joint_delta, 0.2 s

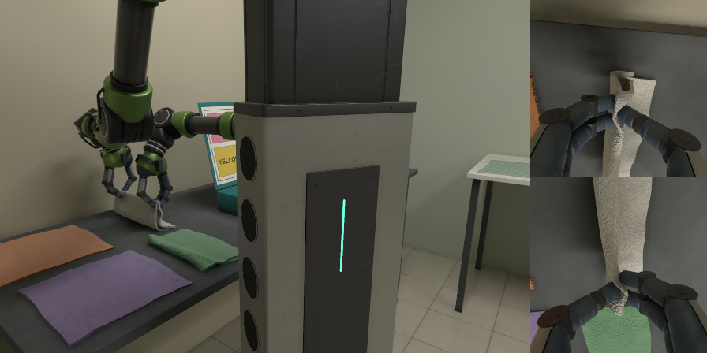R joints -41 27 63 38 -81 101, 460 199 81, 0 -2 -100, 46 -89 2, 0, tips 0 -6 141, 12 9 144, -12 8 144. L joints 14 24 67 38 -82 102, 629 287 80, -1 2 -100, 46 -89 -2, 0, tips 0 7 142, 12 -10 144, -12 -10 145. Torso joints 704. Base. Camera -583 299 399, 89 -38 -23, -40 -92 0

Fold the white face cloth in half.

R480513452503541493500t500520489i500482491m500482491 L521495482504506468499t500479487i500518491m500520490 B500500500
